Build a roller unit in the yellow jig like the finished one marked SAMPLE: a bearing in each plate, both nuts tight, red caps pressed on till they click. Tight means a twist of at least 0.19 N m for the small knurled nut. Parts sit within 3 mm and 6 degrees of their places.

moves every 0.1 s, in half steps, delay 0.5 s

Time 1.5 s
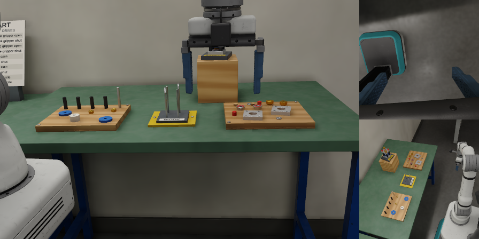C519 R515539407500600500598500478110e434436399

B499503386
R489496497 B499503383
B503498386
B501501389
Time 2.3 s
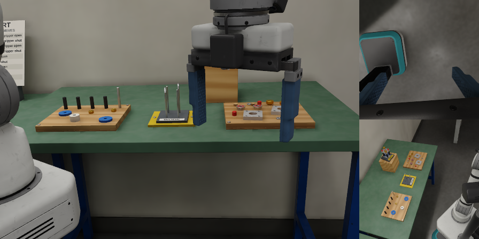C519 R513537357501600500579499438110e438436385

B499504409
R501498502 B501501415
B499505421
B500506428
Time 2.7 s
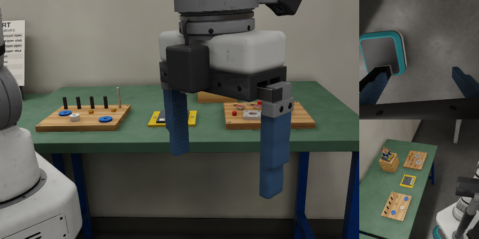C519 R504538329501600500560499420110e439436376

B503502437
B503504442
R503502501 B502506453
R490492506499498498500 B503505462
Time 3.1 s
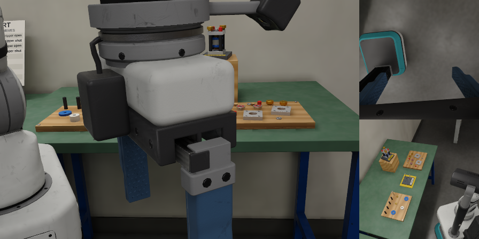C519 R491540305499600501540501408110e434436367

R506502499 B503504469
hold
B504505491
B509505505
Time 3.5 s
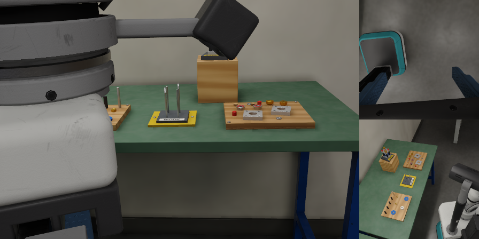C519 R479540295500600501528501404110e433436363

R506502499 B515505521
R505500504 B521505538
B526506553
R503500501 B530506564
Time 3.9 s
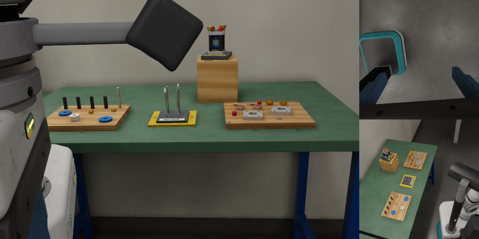C519 R473539291501600500523500403110e432436361

B534505573
R501500502 B536505579
B538505586
R501500502 B538505591
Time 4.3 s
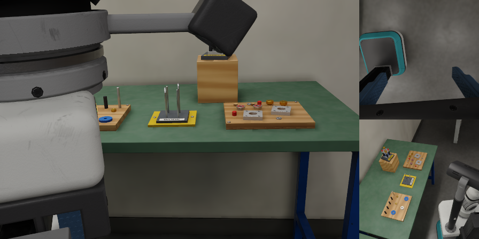C519 R483539296501600500528500404110e438436365

B537505593
B534505592
B532507583
B529507570
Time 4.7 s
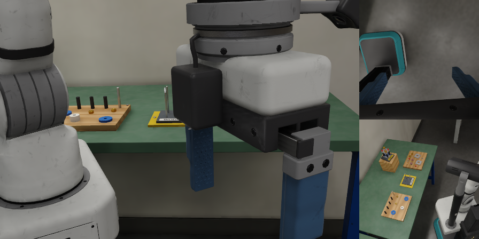C519 R510539317500600500544500410110e453436376

B523506558
B518508542
R498500497 B513510523
B506509510
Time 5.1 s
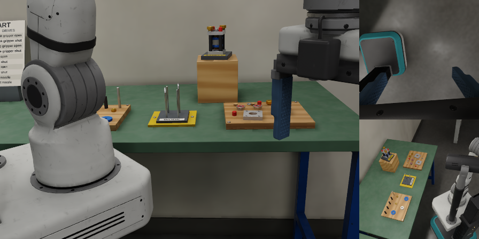C519 R541539352500600501566500425110e472436396

R498500492
hold
hold
hold
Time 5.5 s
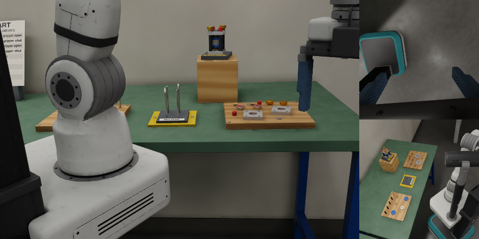C519 R554539374500600501576500435110e478436405

hold
hold
hold
hold
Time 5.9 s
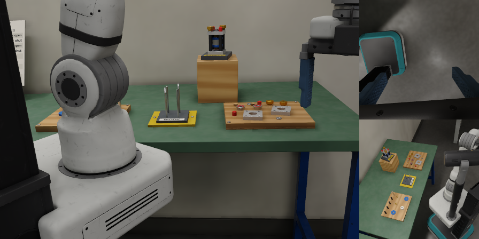C519 R555539376500600501577500436110e480436407

R498496513 B500500500
R499492531500498500500
R496496562500494500500
R494508589500490500460
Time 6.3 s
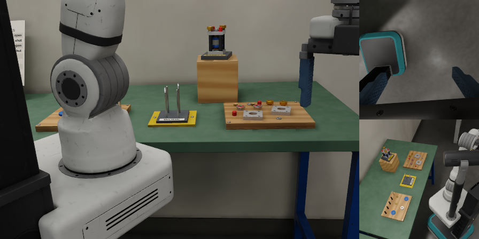C519 R556539377500600501577500436110e480436407

R491516609500490500460
R493522620500490500460
R492526622502488499460
R490528623502488499460
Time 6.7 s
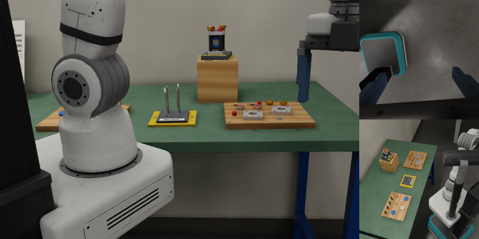C519 R555538384500600500578500438110e478435410

R490528623501490502460
R493530624501490502462
R493532624502488499500
R492532622502488499500
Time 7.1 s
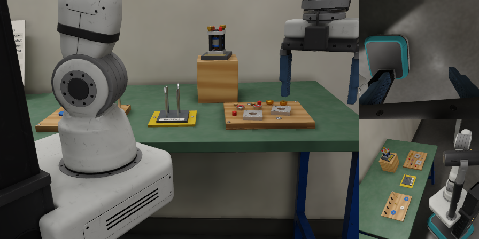C519 R554542408500600500583500444089e475434416

R492532622503488501500
R493532624503488501500
R493534624502490499500
R492534622502490499500
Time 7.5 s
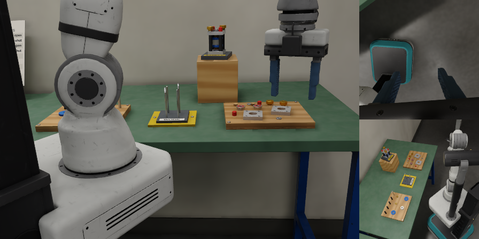C519 R552548431500600499587500450058e477435420

R492534622503488501500
R492534622503488501500
R492536622502490499500
R492536622502490499500
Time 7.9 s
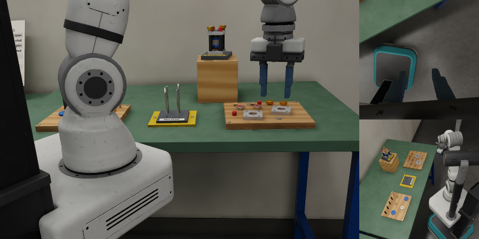C519 R550556460500600499591500459042e484438431

R494536621500488500500
R494536621501488502500
R494536621503490501500
R493532612502490499500
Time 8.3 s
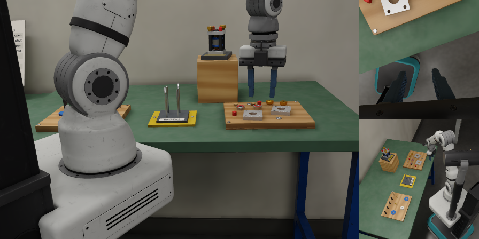C519 R548562483500600500594500465042e490441441

R494526586502492499500
R498518557502494499500
R502508527
hold
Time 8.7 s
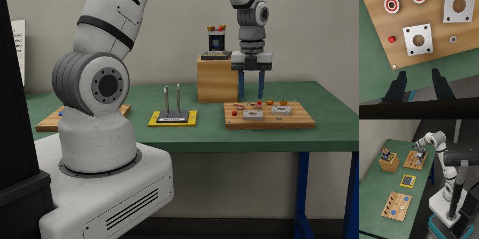C519 R546571512500600499597500474042e497452461

R500500500
hold
hold
R501498509
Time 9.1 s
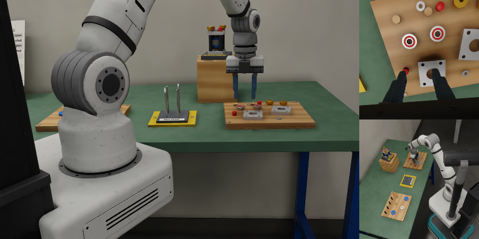C519 R545574525500600499598500478042e498458469

R500500521
R500514539
R499526551501500502500
R499528547
R500520532
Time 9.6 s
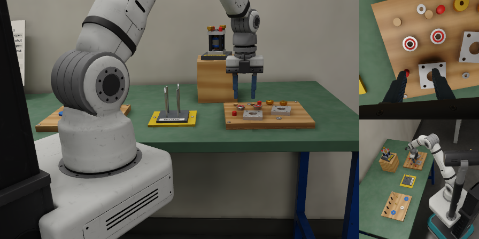C519 R545575525500600500598500478042e498459469

R500510516502500499500
hold
hold
hold
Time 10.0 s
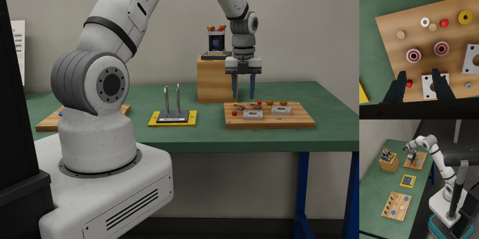C519 R545577532500600500598500478042e499463474

hold
R497510502
R493522504
R495526503
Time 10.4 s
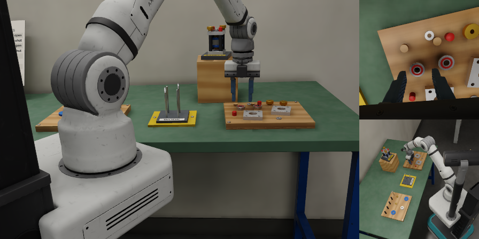C519 R545580537500600501598500478042e500466477

R498522501
R499514498
hold
hold
R502498499500500500460
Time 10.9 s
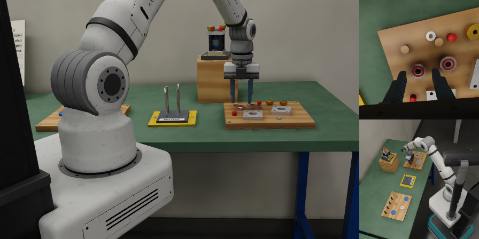C519 R545582537500600501598500478042e500467478

R502498499500500500460
R500500500500500500460
R500500500500500500460
hold
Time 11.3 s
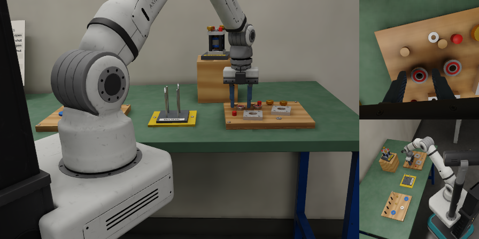C519 R544586537500600501598500478042e501468479

hold
hold
hold
R500490496
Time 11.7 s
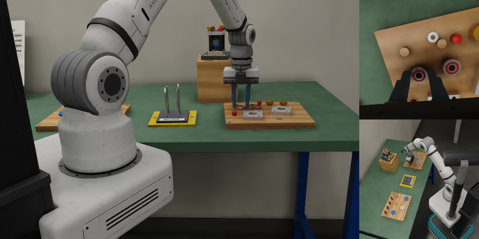C519 R545586537500600501598500478029e501468479

R502478487
R509470467
R516470447
R522474430
R523480420
R519488433
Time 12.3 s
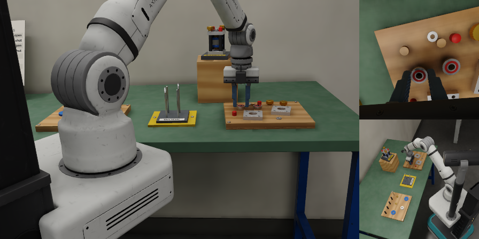C519 R545584537500600501598500478028e501468479

R512494456
R505498481
hold
hold
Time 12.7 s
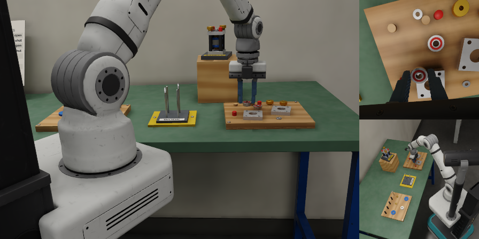C519 R548579525500600501598500478028e501462471

hold
R500514500
R500526500
R500528500
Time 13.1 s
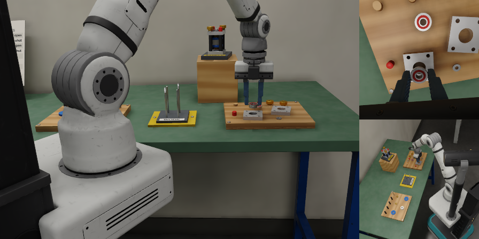C519 R551577517500600501598500478028e502458466

R500520500
R499516498
R500512500
R500506500
hold
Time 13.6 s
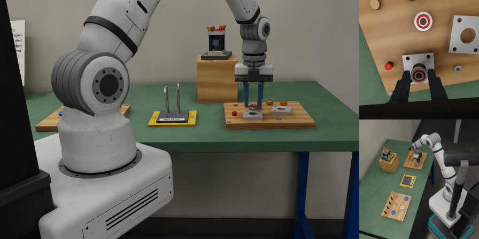C519 R551580517500600501598500478028e503460467

R500500500
hold
R500500500500500500515
R500500500500500500509
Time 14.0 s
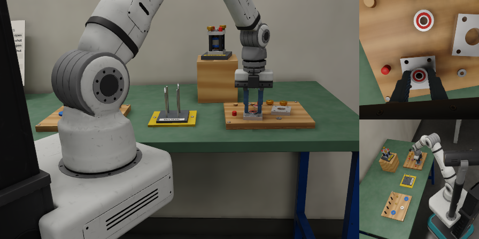C519 R551584517500600501598500478028e504461468

hold
hold
hold
hold
hold
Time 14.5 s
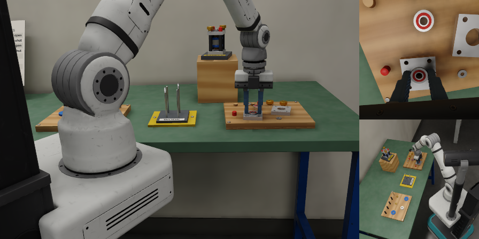C519 R551585517500600501598500478031e504462468

hold
R500488500496500500500
R500476500488500503532
R499472503472498507500
R499476503455498510500
R500484504442500512500
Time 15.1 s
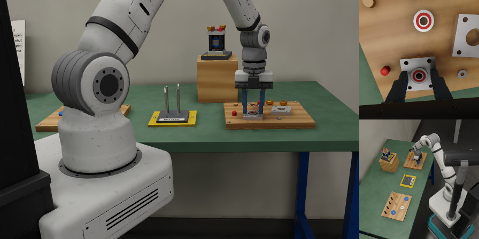C519 R551585517500600501598500478037e504462468

R500488504440500512500
R501492502452500509500
R500496500469500506500
R499498498483500503500
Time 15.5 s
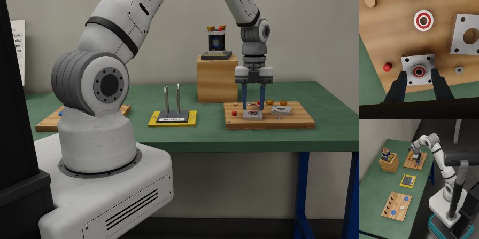C519 R551580517496599486598501479049e504465473

R500500500494500501500
hold
hold
R500518500
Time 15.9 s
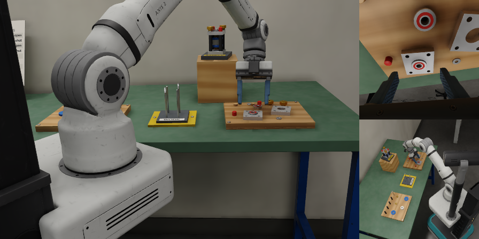C519 R551578518490588453598500479069e507478483

R500536500
R500544500
R500536500
R500520500
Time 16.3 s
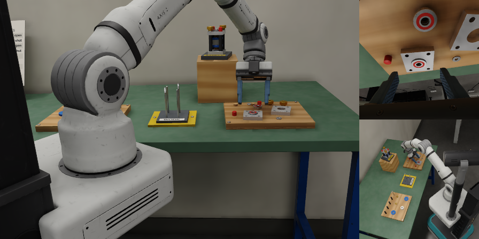C519 R551577518488584447598500479069e508482485

hold
hold
R499498498500500500460
R499500498500500500460
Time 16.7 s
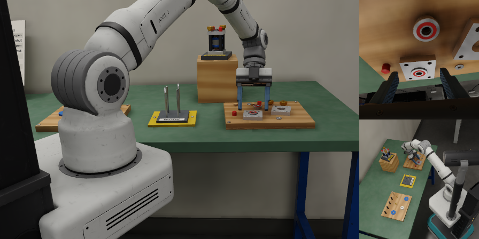C519 R551585518488584447598500479069e509486487

R500500500500500500460
hold
hold
R500498500500500500460
R500498500500500500490
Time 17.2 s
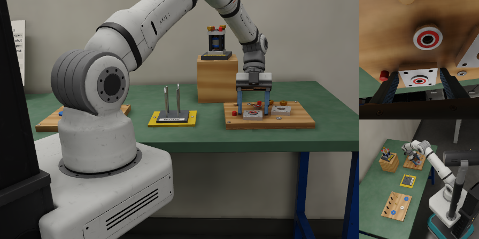C519 R551586518488584447598500479069e510486487

R500498500500500500490
R499498498500500500490
hold
R500500500
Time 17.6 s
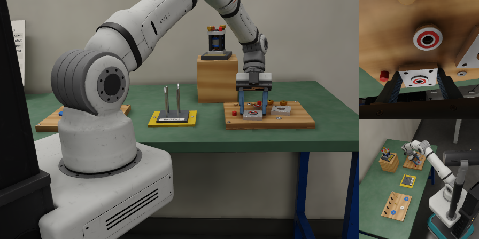C519 R551586518488584447598500479057e510486487

hold
hold
hold
hold
hold
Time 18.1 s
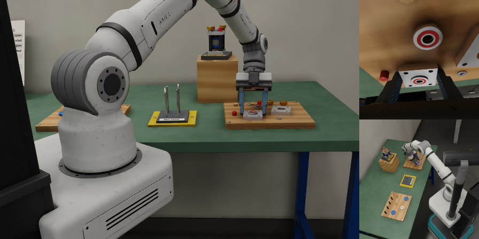C519 R551586518488584447598500479057e510486487

R500486500
R496472500
R482450506
R463436512500498500500
R436432521500496500500
R415438528500494500500
R403448533498494501500
